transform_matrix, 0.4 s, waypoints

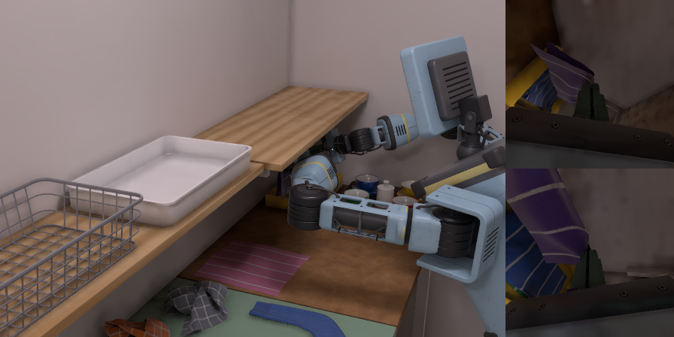R 770 -172 177, 92 11 -37, 37 4 93, 2. L 719 17 177, 87 -37 -33, 36 1 93, 2. Base. Camera -424 1554 842, 61 -72 -33, -77 -64 0
right matrix: -0.113 0.366 0.924 0.770 0.994 0.038 0.106 -0.172 0.003 0.930 -0.368 0.177; gripper: 0.002
left matrix: 0.342 0.361 0.868 0.719 0.929 0.007 -0.369 0.017 -0.140 0.933 -0.333 0.177; gripper: 0.002
base: 0.000 0.000 0.000

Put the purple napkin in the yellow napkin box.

right matrix: -0.082 0.344 0.935 0.849 0.997 0.023 0.079 -0.284 0.006 0.939 -0.345 0.175; gripper: 0.003
left matrix: 0.330 0.347 0.878 0.794 0.936 0.000 -0.352 -0.097 -0.122 0.938 -0.325 0.174; gripper: 0.003
